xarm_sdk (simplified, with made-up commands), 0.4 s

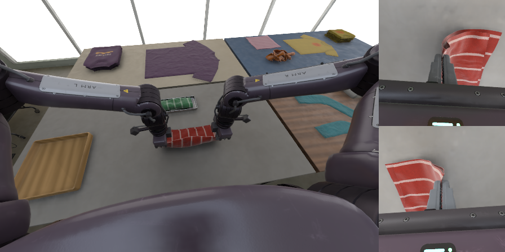R 401 -190 919, 0 0 -100, -100 1 0, 2. L 403 71 918, 0 0 -100, 100 -1 0, 2. Base. Head -8 56. Camera 127 -11 1460, 55 -8 -83, -14 -99 0
right.set_servo_cartesian([401.1, -189.7, 918.6, -179.8, -0.1, -90.4])
right.set_gripper_position(15)
left.set_servo_cartesian([402.9, 71.2, 917.9, 179.9, -0.2, 89.6])
left.set_gripper_position(15)
base.move(0.0, 0.0, 0.0)
head.move(-8.0, 56.1)

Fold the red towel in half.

right.set_servo_cartesian([324.6, -190.1, 856.0, -179.9, -0.1, -90.4])
right.set_gripper_position(0)
left.set_servo_cartesian([326.7, 71.9, 855.5, 180.0, -0.2, 89.6])
left.set_gripper_position(0)
base.move(0.0, -0.1, 0.0)
